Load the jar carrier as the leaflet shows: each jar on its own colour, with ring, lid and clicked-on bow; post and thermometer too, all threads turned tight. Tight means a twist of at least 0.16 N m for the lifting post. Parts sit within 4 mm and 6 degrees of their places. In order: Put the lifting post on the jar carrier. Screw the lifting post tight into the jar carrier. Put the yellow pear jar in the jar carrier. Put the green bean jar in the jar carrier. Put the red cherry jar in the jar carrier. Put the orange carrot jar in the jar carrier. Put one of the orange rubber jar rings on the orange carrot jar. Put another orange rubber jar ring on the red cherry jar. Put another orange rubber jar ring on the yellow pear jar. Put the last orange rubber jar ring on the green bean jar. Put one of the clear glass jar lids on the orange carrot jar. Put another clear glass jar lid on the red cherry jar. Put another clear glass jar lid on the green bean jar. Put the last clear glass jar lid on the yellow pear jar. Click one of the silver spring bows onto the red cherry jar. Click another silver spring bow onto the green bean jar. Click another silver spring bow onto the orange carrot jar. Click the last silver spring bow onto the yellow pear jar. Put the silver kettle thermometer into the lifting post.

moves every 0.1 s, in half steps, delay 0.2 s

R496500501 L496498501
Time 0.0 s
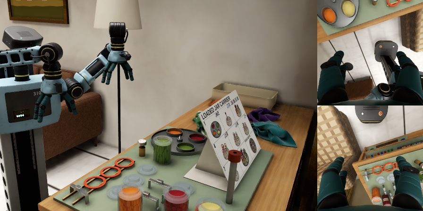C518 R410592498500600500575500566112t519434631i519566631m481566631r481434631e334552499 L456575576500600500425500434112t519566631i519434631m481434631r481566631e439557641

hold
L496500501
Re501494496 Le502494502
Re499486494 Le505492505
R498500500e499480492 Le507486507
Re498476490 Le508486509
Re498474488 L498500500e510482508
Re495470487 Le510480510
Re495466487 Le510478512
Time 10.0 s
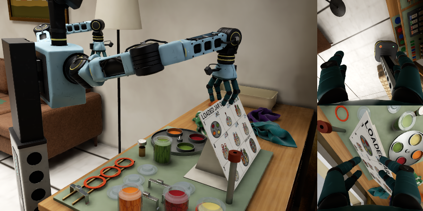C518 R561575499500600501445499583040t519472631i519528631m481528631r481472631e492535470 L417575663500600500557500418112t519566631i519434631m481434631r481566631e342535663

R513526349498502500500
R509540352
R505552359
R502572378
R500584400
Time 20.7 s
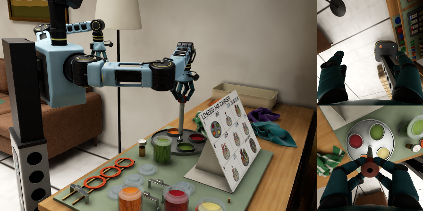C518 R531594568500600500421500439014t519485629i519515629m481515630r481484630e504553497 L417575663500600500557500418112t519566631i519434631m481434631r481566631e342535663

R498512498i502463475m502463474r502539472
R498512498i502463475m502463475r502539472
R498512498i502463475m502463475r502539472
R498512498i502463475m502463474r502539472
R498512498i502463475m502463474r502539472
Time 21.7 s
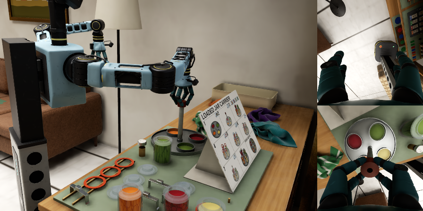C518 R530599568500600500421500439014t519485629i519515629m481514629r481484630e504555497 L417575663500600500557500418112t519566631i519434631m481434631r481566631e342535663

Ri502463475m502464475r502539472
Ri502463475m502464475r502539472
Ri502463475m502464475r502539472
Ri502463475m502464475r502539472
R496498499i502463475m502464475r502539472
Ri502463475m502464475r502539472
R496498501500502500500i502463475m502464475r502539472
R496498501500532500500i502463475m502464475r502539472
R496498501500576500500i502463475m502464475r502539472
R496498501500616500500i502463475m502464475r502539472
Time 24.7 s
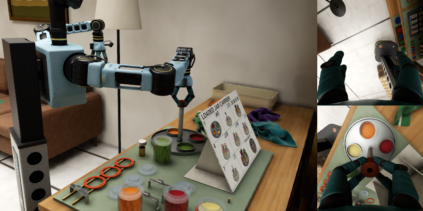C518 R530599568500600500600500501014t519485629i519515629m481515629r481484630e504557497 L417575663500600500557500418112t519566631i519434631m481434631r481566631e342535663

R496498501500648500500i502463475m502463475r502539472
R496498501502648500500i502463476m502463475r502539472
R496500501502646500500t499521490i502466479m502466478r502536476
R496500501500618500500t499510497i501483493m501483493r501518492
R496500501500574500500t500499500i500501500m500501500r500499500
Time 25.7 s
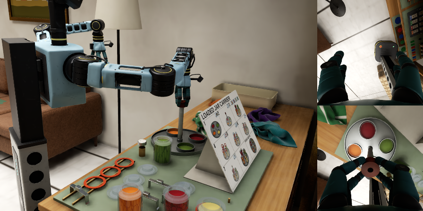C518 R530599569500600500515500401021t519482629i519519630m481518630r481481630e504557497 L417575663500600500557500418112t519566631i519434631m481434631r481566631e342535663

R500500498500360500500t500497501i500504501m500505501
R500498498500360500500i500501500m500501500
R500498498500358500500t500501500i500499500m500498500e500494500
R500498498500360500500r500499500
R500498498500360500500m500499500
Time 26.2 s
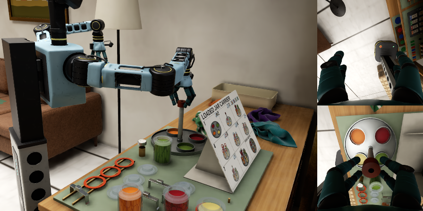C518 R530600569500600500588500453042t519471631i519529631m481530631r481473631e504557498 L417575663500600500557500418112t519566631i519434631m481434631r481566631e342535663

R498500498500360500500
R498500498500360500500
R498500498500360500500e500496500
R500500498500360500500
R500498498500360500500
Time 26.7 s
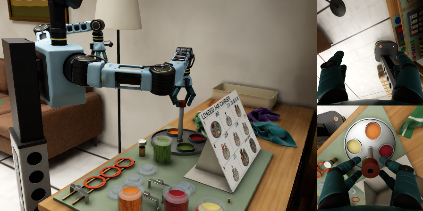C518 R530600569500600500588500547040t519472631i519528631m481528631r481472631e504557497 L417575663500600500557500418112t519566631i519434631m481434631r481566631e342535663

R498498498500358500500
R498498498500360500500
R498500498500360500500e500496500
R500500498500360500500
R500498498500360500500
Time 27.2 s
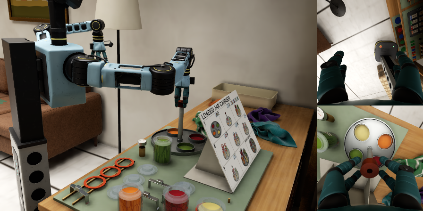C518 R530599569500600500511500599040t519472631i519528631m481528631r481472631e504557497 L417575663500600500557500418112t519566631i519434631m481434631r481566631e342535663

R500498498500360500500
R498498498500360498500
R498500498500360498500e500498500
R498500498500358498500
R500498498500358500500
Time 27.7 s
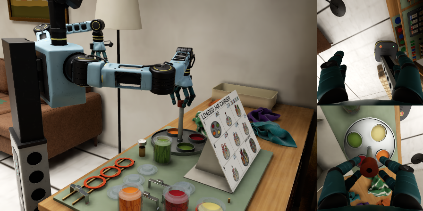C518 R530600569500600500424500565040t519472631i519528631m481528631r481472631e504556497 L417575663500600500557500418112t519566631i519434631m481434631r481566631e342535663

R500498498500360500500t500502500i500498500m500498500r500502500
R500498498500360500500t500512500i500488500m500488500r500512500e500496502
R498500498500362498500i500488500
R497500496500390498500t500502500i500497500m500497500r500502500
R498500498500432500500t500508497i500486495m500486495r500513495
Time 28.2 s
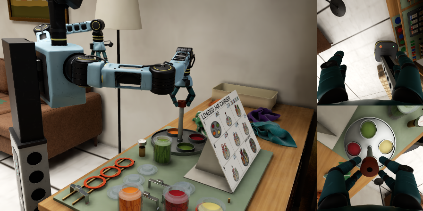C518 R530600569500600500404500474034t519475631i519525631m481526631r481475631e504556497 L417575663500600500557500418112t519566631i519434631m481434631r481566631e342535663

R498498498t500519491i500470484m500472485r500528485
Rt500527485i500461474m500462475r500539475
Rt500519491i500470483m500473485r500529484
Rt499516493i500473486m500476488r500526487
R498496498500514498500
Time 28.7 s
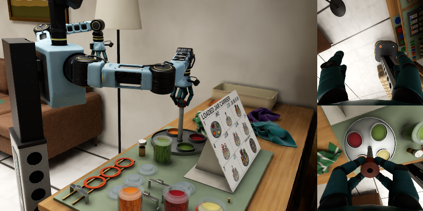C518 R530600569500600500427500431016t519484629i519516630m481514629r481484629e504556497 L417575663500600500557500418112t519566631i519434631m481434631r481566631e342535663

R498496498500556498500t499515493m500476487
R498496498500600500500e500498502
R498496498500632500500t499516493i500472485m500475486r500527486
R498496498500646500500t499519491i500468481m500471483r500531482
R496496499500650500500t499522489i500464477m500467479r500534478
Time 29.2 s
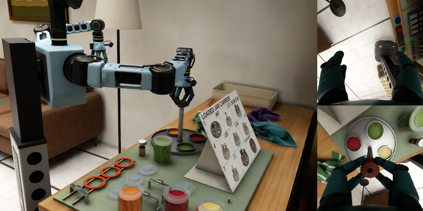C518 R530600569500600500409500458016t519484629i519516630m481514629r481484629e504556497 L417575663500600500557500418112t519566631i519434631m481434631r481566631e342535663

R496496499500650500500t499524488i500462475m500465477r500536476e500498502
R496496499500650500500t499524487i500463475
R496496499500652500500
R496496499500652500500
R496496499500652500500
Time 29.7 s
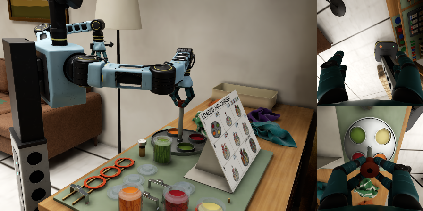C518 R530600569500600500417500556015t519484629i519515629m481514629r481484629e504556497 L417575663500600500557500418112t519566631i519434631m481434631r481566631e342535663

R496496499500650500500e501498504
R496496499500650500500
R496496499500650500500
R496496499500652500500
R494496499500652500500e501500506
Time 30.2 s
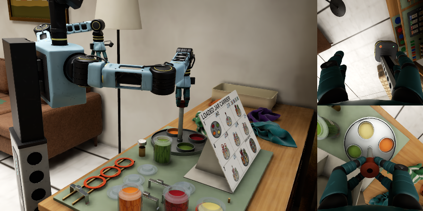C518 R531600569500600500507500600015t519484629i519515629m481514629r481484629e504556497 L417575663500600500557500418112t519566631i519434631m481434631r481566631e342535663

R494496499502652500500
R494496499502650500500
R494496501502650500500
R494496501500650502500e501498506
R494496501500650502500
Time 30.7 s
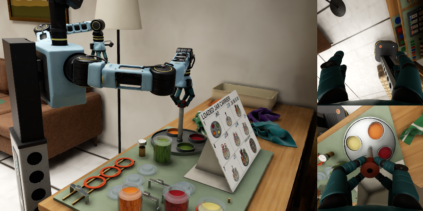C518 R531600568501600500585499552015t519485629i519516629m481514629r481485629e504557497 L417575663500600500557500418112t519566631i519434631m481434631r481566631e342535663

R494496501500650500500
R494496501502652500500
R496496501502652500500
R496496501502652500500e500502502
R496496501500650500500
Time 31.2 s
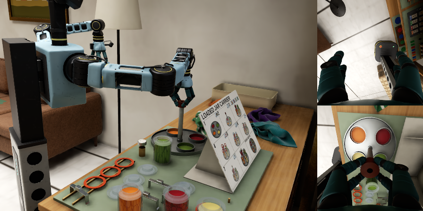C518 R530600568500600500583500444015t519485629i519516630m481514629r481485629e504557497 L417575663500600500557500418112t519566631i519434631m481434631r481566631e342535663

R496496501500638500500t499515493i501474486m501476487r501526486
R496496501500598500500t500504499i500493498m500494498r500507498
R496496501500542500500t500499500i500501500m500501500r500498500
R498496500500470500500t500497500i500503500m500503500r500496500
R498498500500414500500t500493500i500506500m500507500r500493500e500492502
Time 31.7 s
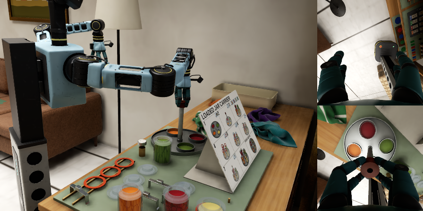C518 R530600568500600500507500400017t520484629i519517630m481515629r481484630e504558497 L417575663500600500557500418112t519566631i519434631m481434631r481566631e342535663

R498498500500378500500t499490501i500509500m500511501r500490501
R498498498502364500500t499489501i500509500m500512501r500492501
R498500498500360500500t499495501
R500500498500360500500i500502501m500503501
R500500498500360500500t500501501
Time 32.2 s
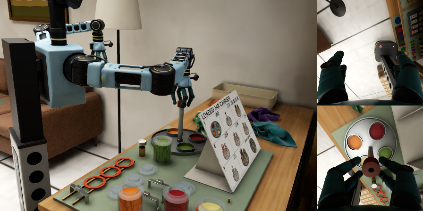C518 R530600569500600500564500423039t519472630i519528630m481527630r481474630e504557498 L417575663500600500557500418112t519566631i519434631m481434631r481566631e342535663

R500498498500360500500e500494500
R498498498500360500500i500499500m500499500
R498498498500360500500
R498500498500360500500
R500500498500360500500
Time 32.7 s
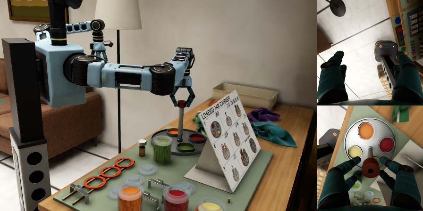C518 R530600569500600500600500500040t519472631i519528631m481528631r481473630e504557497 L417575663500600500557500418112t519566631i519434631m481434631r481566631e342535663

R500500498500360500500
R499498496500360500500e500496498
R497498496500360500500
R498498498500360500500
R498500498500360500500
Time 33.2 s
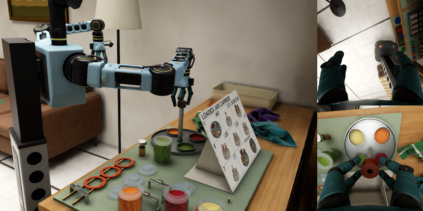C518 R530600569500600500548500588040t519472631i519528631m481528631r481473631e504557497 L417575663500600500557500418112t519566631i519434631m481434631r481566631e342535663

R500500498500360500500e500498502
R500500498500360500500
R500498498500360500500
R498498498500360500500
R498498498500360500500e500496502
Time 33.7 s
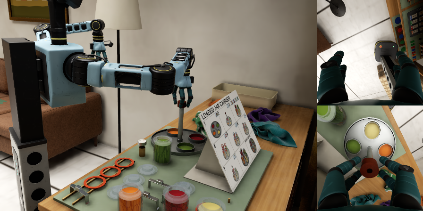C518 R530600569500600500455500589040t519472631i519528631m481528631r481473631e504556497 L417575663500600500557500418112t519566631i519434631m481434631r481566631e342534663

R498500498500360498500
R498498498500360498500
R498498498500360498500
R500498498500360500500t500508500i500492500m500492500r500507501
R500500498500360500500t500512500i500488500m500488500r500511501e500496502
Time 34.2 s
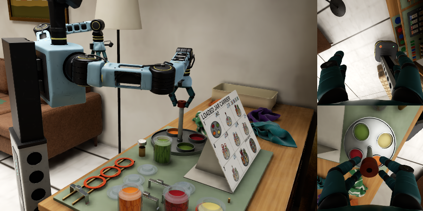C518 R530600569500600500401500513040t519472631i519528631m481528631r481473631e504556497 L417575663500600500557500418112t519566631i519434631m481434631r481566631e342534663

R500500498500372500500i500489500m500489500r500511500
R498500498500410500500t500505498i500491497m500491497r500508497
Rt500513494i500478490m500479490r500521490
Rt499521489i500468481m500469482r500532482
Rt499523488i500466479m500467480r500534479
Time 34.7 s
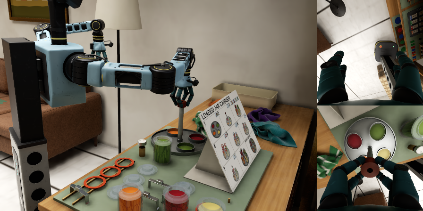C518 R530600569500600500424500435019t519482631i519518631m481517630r481482631e504556497 L417575663500600500557500418112t519566631i519434631m481434631r481566631e342534663

Rt499524487i500463476m500465477r500536476
R498494498500502498500t499524487i500463476
R498494498500534498500
R498494500500580498500
R498494500500620500500t499520490i500468480m500469481r500532481
R496496501500640500500t499517492i500471484m500473485r500528485e500498502
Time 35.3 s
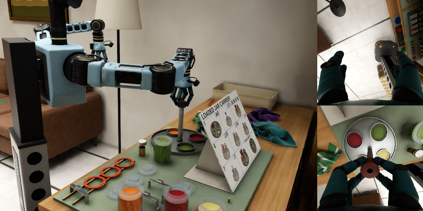C518 R530600569500600500425500434014t520485629i519515629m481514629r481485629e504556497 L417575663500600500557500418112t519566631i519434631m481434631r481566631e342534663

R496496499500648500500t499520490i500467480m500469481r500532481
R496496499500650500500t499523487i500464476m500466477r500535476
R498496498500652500500t499524487m500465477r500536476
R496496499500652500500e500498502
R496494499500650500500
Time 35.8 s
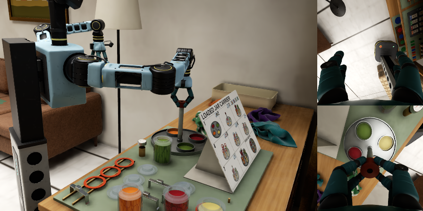C518 R530600569500600500402500518014t520485629i519515629m481514629r481485629e504556497 L417575663500600500557500418112t519566631i519434631m481434631r481566631e342535663

R496494499500650500500
R496496499500650500500
R496496499500650500500
R496496499500650500500e501498504
R496496499500652500500
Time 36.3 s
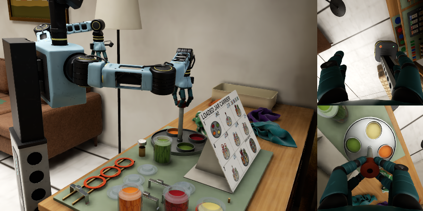C518 R530601569500600500467500594014t520485629i519515629m481514629r481485629e504556497 L417575663500600500557500418112t519566631i519434631m481434631r481566631e342535663

R496496499500652500500
R496496499500652502500
R494496499500650502500
R494496501500650500500e501498506
R494496501500650500500
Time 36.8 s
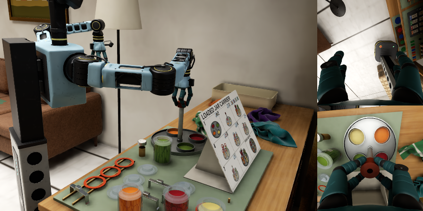C518 R531601568500600500565500576014t520485629i519515629m481514629r481485629e504557497 L417575663500600500557500418112t519566631i519434631m481434631r481566631e342535663

R494496501500650500500t498523488i501463475m501466477r501536476
R496496501502650500500
R496496501502652500500
R496496501502652500500e500500502
R496496501500652500500
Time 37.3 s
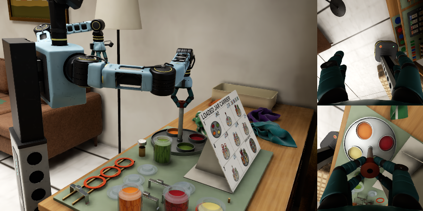C518 R530601568500600500598500483014t519485629i519515629m481514629r481485629e504557497 L417575663500600500557500418112t519566631i519434631m481434631r481566631e342535663

R496496501500650500500
R496496501500648500500t499521489i501466478m501468480r501533479
R496496501500618500500t499510496i500483493m500484493r500516493
R496496501500576500500t500499500i500501500m500501500r500499500
R496496501500504500500t500498500i500502500m500502500r500497500
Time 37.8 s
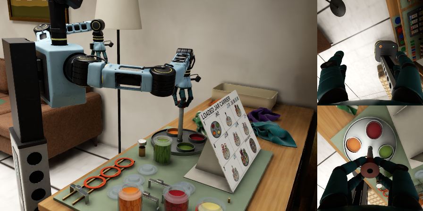C518 R530601568500600500534500406014t519485629i519515629m481514629r481485629e504558497 L417575663500600500557500418112t519566631i519434631m481434631r481566631e342535663

R496496501500434500500t500496500i500504500m500504500r500496500e500492500
R498496500502384500500t499491500i500508500m500509500r500491500
R498498498502360500500t499489501i500509500m500511501r500491501
R500498498502352500500i500508500m500511501
R500500498500350500500t500497502i500504501m500505501r500496501
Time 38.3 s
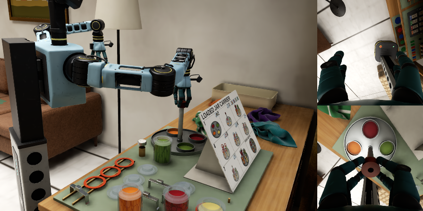C518 R530600569500600500533500406027t519479629i519523630m481520630r481480630e504558498 L417575663500600500557500418112t519566631i519434631m481434631r481566631e342535663

R500500498500348498500t500500501i500501501m500501501e500496500
R500500498500348498500
R498498498500348500500i500499500
R498498498500350500500r500499500
R498498498500350500500e500496500
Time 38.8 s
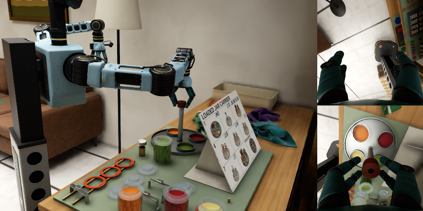C518 R530600569500600500598500480040t519472631i519529631m481529631r481473631e504557497 L417575663500600500557500418112t519566631i519434631m481434631r481566631e342535663

R500500498500350500500
R499500496500348500500
R500500498500348500500
R498498498500348500500
R498498498500350500500e500496502
